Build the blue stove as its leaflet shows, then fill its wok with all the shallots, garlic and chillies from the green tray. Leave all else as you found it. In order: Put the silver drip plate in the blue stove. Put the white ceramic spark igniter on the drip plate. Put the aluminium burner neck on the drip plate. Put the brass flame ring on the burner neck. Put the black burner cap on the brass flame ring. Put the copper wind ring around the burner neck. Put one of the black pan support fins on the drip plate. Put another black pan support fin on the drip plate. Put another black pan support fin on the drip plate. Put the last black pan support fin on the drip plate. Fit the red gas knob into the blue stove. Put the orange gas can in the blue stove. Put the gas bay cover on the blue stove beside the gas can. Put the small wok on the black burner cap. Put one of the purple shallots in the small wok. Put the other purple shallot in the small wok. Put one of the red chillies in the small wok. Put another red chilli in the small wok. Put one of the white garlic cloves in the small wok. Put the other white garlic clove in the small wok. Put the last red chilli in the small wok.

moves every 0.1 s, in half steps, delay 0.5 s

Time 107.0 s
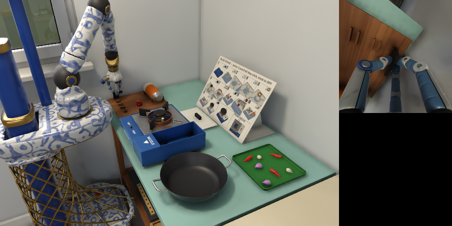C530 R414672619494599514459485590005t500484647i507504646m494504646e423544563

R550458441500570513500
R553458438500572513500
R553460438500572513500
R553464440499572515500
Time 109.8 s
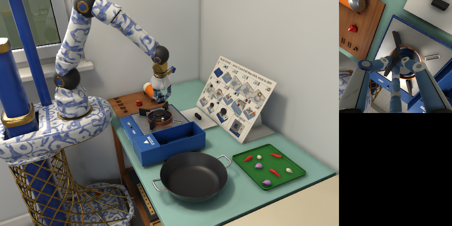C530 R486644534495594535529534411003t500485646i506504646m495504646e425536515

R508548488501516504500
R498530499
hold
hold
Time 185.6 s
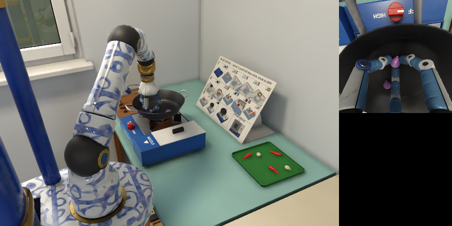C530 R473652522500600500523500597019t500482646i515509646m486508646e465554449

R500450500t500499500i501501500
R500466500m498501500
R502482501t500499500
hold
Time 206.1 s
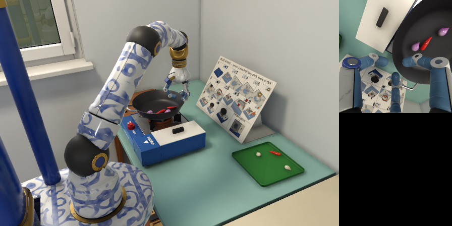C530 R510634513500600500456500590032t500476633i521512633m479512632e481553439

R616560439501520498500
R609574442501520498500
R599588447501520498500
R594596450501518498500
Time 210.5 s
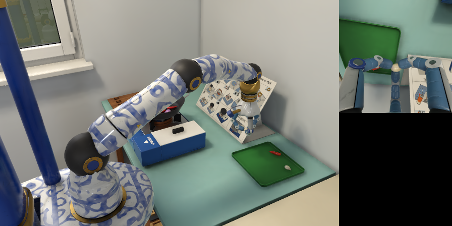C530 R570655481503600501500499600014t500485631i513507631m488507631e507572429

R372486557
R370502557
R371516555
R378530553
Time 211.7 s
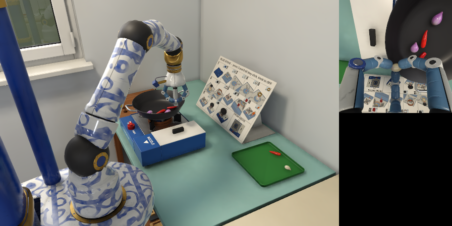C530 R499640513501600500500500600014t500485631i513507631m488507631e474549440

hold
R501500498
hold
hold
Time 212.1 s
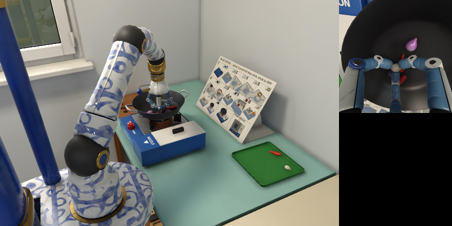C530 R483652520500600499500501600014t500485631i513507631m488507631e469554448

hold
hold
hold
hold
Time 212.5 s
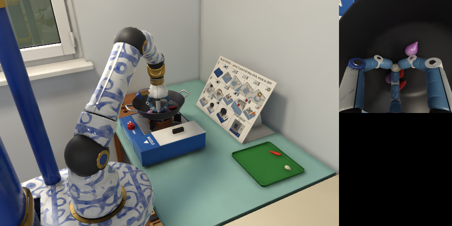C530 R483655520500600500500500600014t500485631i513507631m487507632e470555448

Rt500502499i498499499m502499499
R502498501499498502500t500499500i499500500m501500500
Ri501500500m499500500
R500494500500500500500t500498500i501501500m498501500
R497472501t500498500i502501500
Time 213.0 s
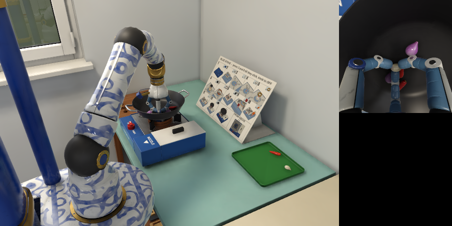C530 R483655520500600500500500600014t500485631i513507631m487507632e470555448

R503444499500502500500t500501500i500500499m500500499
R523420489501506498500t500495500i505503500m495503500
R547414474499510496500t500494500i506504500m494504500
R581442454499514496500i506504501
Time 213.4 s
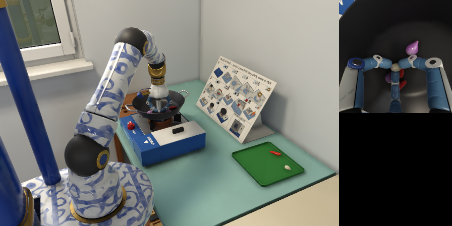C530 R483655520499600500499500600016t500483632i514507632m486507632e470555448

R613478437500516494500t500497501
R628498430499518491500m498501501
R626500429499518491500
R624500431501518492500
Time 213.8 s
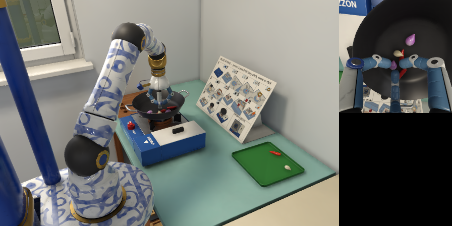C530 R486642518501600500502500600023t500480632i517509631m483509632e469551445

R626500429501520492500
R626502429499520491500
R625502431499518491500
R625504431501518492500
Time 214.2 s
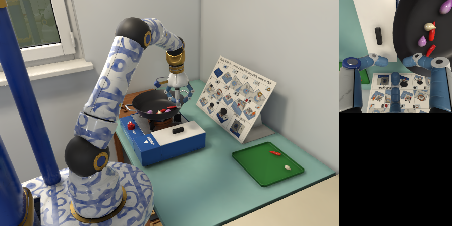C530 R509637505506600500514499599032t500476633i521512632m479512632e474546436

R626508429501520492500
R623520432501520490500
R621534432501520490500
R618550435501520490500
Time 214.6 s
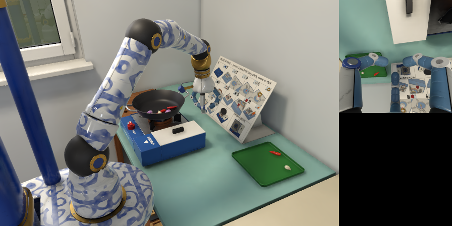C530 R535638491511599499528498596033t500476633i521512632m479512633e481547431

R613562437501520490500
R607576442504518489500
R602582444504518489500
R594584448503518491500
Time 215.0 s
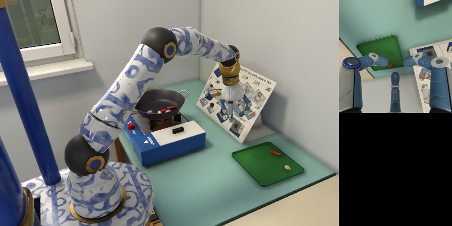C530 R562641476516599498541496591033t500476633i521512632m479512633e491552427

R588582454503516491500
R566562463503512492500
R544542477502508494500
R522520491
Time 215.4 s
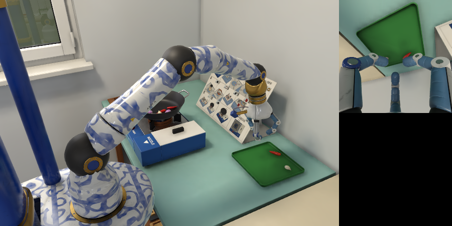C530 R585654462521598496553492585033t500476633i521512632m479512633e504564425

R507508498
hold
R499498502501500498500
hold
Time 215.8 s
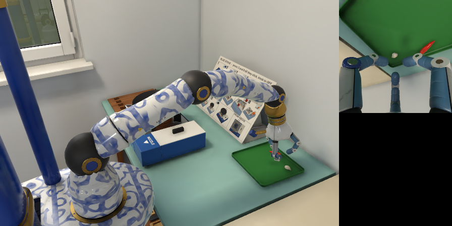C530 R601669453525597495561488578033t500476633i521512632m479512633e514581424

hold
hold
hold
R504516499501500503500
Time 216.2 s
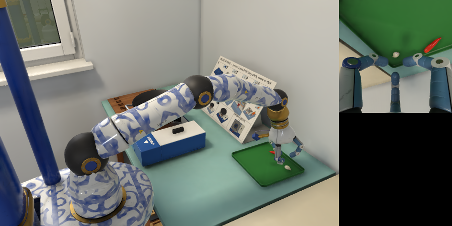C530 R603671452526596495561487578033t500476633i521512632m479512633e516584423

R511532499502500507500
R517546500501500509500
R518550498501500509500
R514544496502500507500
R509534499501500504500t500504500i498499501m503499500
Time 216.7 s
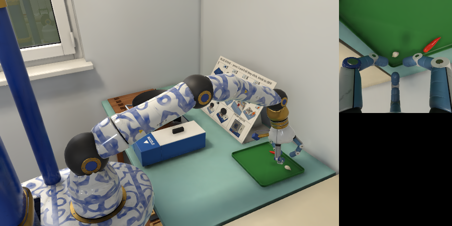C530 R603671452527596496561487578033t500476633i521512632m479512633e516584423

R506526500t500506500i496498501m505498500
R504522501
R502512501t500504500i495498500m505497500
R500510500t500503500i496498500m505497499
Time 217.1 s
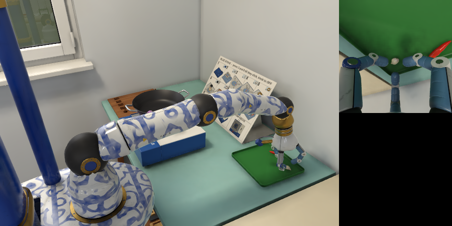C530 R606680452520598496562490578033t500476633i521512632m479512633e519599423

Ri497497501m505497500
Rt500502501i497497501m504497500
Rt500502501i500499501m500499500
Rt500499500i500499500m502499498
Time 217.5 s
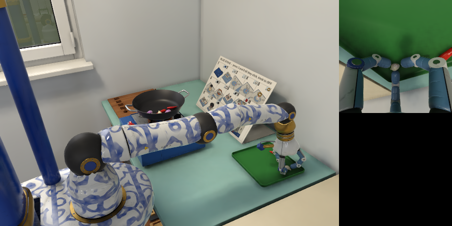C530 R607684452519598497562490578023t500482632i517510632m483510633e520615423

Rt500501499i497498498m505497496
Rt500502498i496497497m507496495
Rt500502499
hold
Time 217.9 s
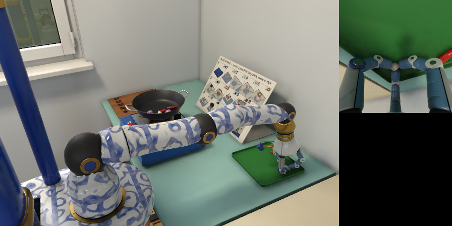C530 R606684452519598497562491578015t500485632i513508632m487507633e520616423

Ri497498499
hold
R502502501
R499482502e502458501
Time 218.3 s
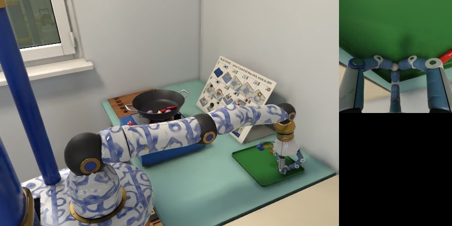C530 R607685452519598497562491578014t500485630i512508630m487507632e520616423

R494458504
R473434518502500501500m506498496
R450422534501500503500t500504498i497497498m505498497
R432408549501500504500i497497499
R423402556500500506500m504497498
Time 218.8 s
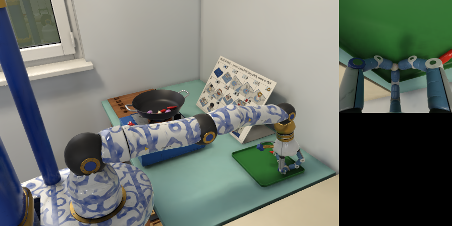C530 R607685452519598497562491578013t500485630i512508630m488507632e520616423

R418400559500500506500
R415404562500500506500
R410412564501500509500
R404422568
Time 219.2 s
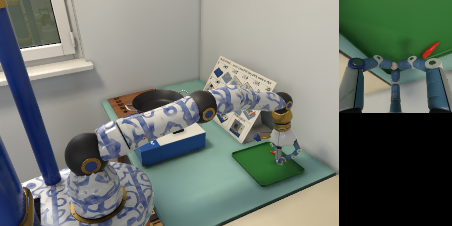C530 R602673456519598497562490578012t500484632i512508630m490506631e518593424

R399436573500502506500
R395450578500502506500
R389464582499500508500
R387476582499500508500
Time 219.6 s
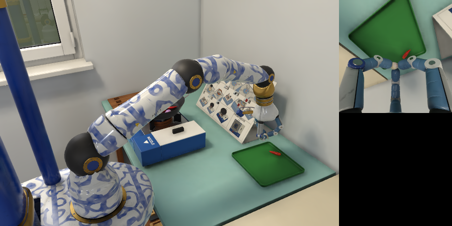C530 R585653468516599498562492578012t500484632i512507631m490506632e508572428

R387488582500500506500t500505497i498496499m503497498
R389496582502500507500
R386500583t500504497i499497499m501497499
R386500583500500506500m500498499
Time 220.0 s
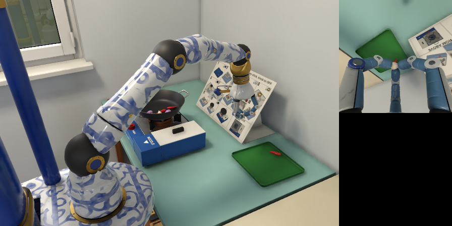C530 R565639483512599498563493577012t500484632i512507631m490506632e496560433

R386498583500500506500i499498499
R386500583502500505500
R386500583502500505500i499497499
R389502582502498505500
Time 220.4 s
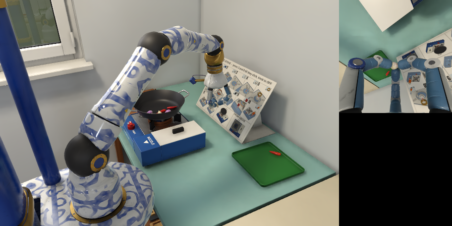C530 R541636501508600499564496577012t500484632i512507631m490506632e486557439

R395516578502498505500
R406534569501500504500
R443558544501500504500m502499499
R478574516t500505496i498496498m502498499
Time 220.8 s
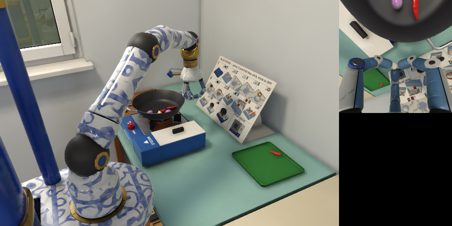C530 R517636519504600499564498577012t500484632i512507631m489505632e477559448

R498568499i497496498
R503550499
R502526501
Rt500504497i499497499m500499500
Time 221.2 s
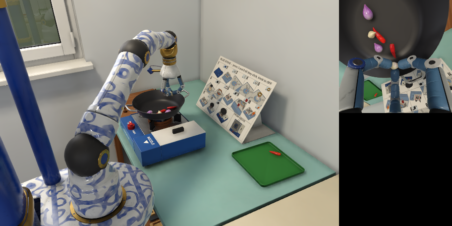C530 R495639535501600500563499577012t500484632i512507631m489505632e469568458

R501500498
hold
Rt500503498i499498499
R500496500t500501499i500499500m501500500
